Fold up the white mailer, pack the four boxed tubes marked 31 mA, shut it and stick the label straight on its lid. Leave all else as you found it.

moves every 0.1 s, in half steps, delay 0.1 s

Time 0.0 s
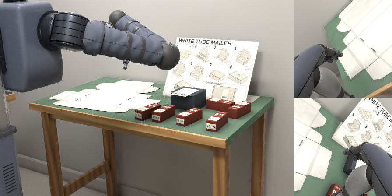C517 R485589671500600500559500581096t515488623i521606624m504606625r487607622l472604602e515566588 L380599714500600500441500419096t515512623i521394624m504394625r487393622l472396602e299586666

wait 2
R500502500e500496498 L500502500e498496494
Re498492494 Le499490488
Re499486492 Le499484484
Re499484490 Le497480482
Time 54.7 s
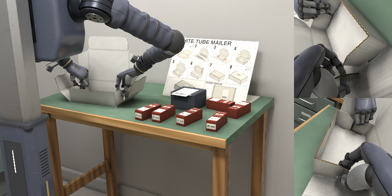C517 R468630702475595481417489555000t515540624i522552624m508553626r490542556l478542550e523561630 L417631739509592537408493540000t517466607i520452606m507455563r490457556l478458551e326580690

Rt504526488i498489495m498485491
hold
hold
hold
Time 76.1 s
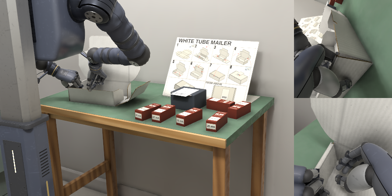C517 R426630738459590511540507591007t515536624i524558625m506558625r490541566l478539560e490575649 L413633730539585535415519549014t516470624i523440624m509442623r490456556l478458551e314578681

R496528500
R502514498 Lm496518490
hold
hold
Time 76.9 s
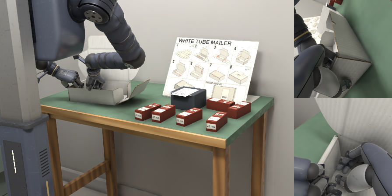C517 R425635738459591511541507591007t515536624i524558625m506558625r490541566l478539560e486577649 L412633730539586534415519549014t515470624i522440624m501443623r490456555l478458551e314577682

L500506502511486521500t500498500i500501500m501501500r500500501
L500502502512482527500t500501500i500499500m500499500
L502498502512480525500t501502500i500498500m499498500
L500498504509486517500r500500499
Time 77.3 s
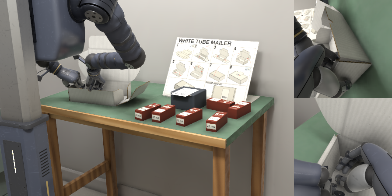C517 R425635738459590511541507591007t515536624i524558625m506558625r490541566l478539560e486577649 L412633730524588541410504544017t514472624i522439624m502441623r490456556l478458551e314576684

L500498502
L500498500
hold
Lt500498500i501497501m502498501r500503511l501503509
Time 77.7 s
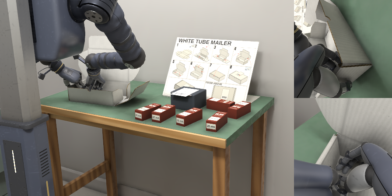C517 R425635738459590511541507591007t515536624i524558625m506558625r490541566l478539560e486577649 L412633731515588546408496539020t515473624i522437624m501440623r490456555l478458551e314576684

Lt501493499i501500500m505497501r500503510l501503508
L500500498t501489497i501503499m504500500r500502505l500501504
L498500496t501489498i500505499m502502500r500500497l501500497
Lt500491498m501502500r500500497l501499497
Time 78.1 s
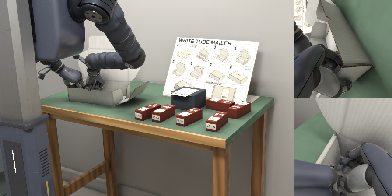C517 R425635738459591511541507591007t515536624i524558625m506558625r490541566l478539560e486577649 L412632731515587546408496538020t515471624i523436625m505437624r490459564l479461558e314576684

Lt500493498r500500497l501499498
Lt500496499i500502500r500499497l500500498
Lt500498500i500501500m500499500l500500498
Lt501489497i499507498m500504498r500499500
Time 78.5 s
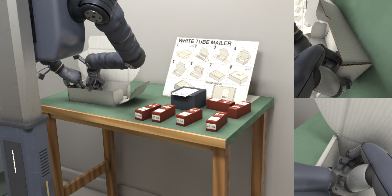C517 R425635738459591511541507591007t515536624i524558625m506558625r490541566l478539560e486577649 L411633730515587546408496538018t516469624i524436625m506438624r490459559l479460554e314576684

L498500502502498502500t502476491i498513495m499510495l500499500
Lt504464483i497520492m499517492r500499500l500499499
L498500502500500500500r500499498
L498500500496504494500t504465483l500499498
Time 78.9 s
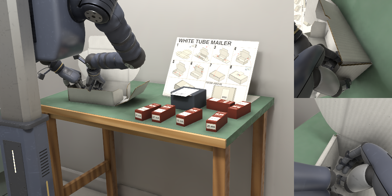C517 R425635738459591511541507591007t515536624i524558625m506558625r490541566l478539560e486577649 L411633730514587547407495538013t515467623i523438624m506439623r490458559l478459553e314576684

L498500502495508488500i498518493m499515493r500500498
L496498502493512482500
Rm500500501 L494498504491514477500m500514493
L494498504489514477500
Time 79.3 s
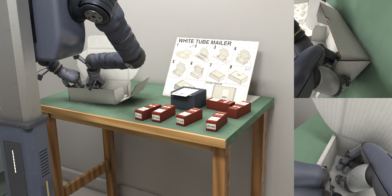C517 R425635738459590511541507591007t515536624i524558625m506557624r490541566l478539560e486577649 L411632731526587542410506544008t516464623i524441624m504443623r490457557l478459551e312573684

Rm501501501 L496496504489512477500
Rm501502501 L498496502489510479500
Rm501503502 L500498500493508484500
L502498500495506490500
